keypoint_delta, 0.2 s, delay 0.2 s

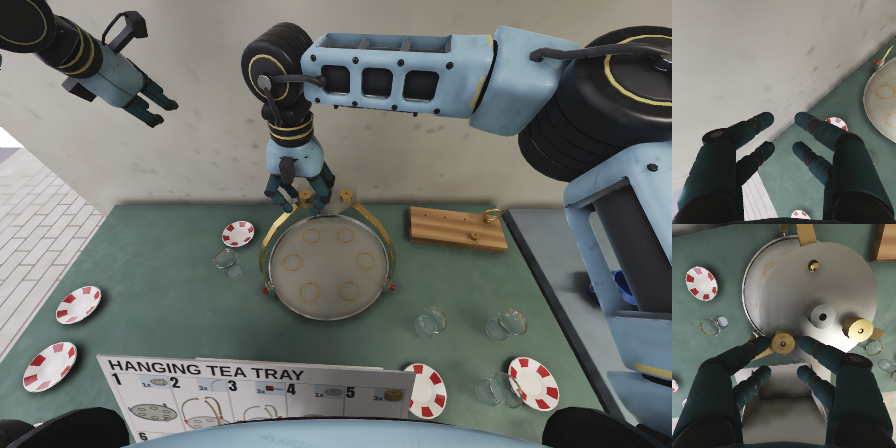R -59 333 311, 1 100 1, 99 0 -15, 29, tips 19 -23 131, 19 23 131, -19 22 131, -19 -23 131. L -326 224 450, 0 77 64, 71 45 -54, 21, tips 19 18 131, 19 -18 131, -19 -18 131, -19 18 131. Base. Head 0 52. Camera 633, 0 79 61, 100 0 0

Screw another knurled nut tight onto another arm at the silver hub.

R496500502498500508504500492t500501500i500500501m500500500r500500500 L500500500503502498497498503t500500500i500499500m500499500r500500500 B500500500
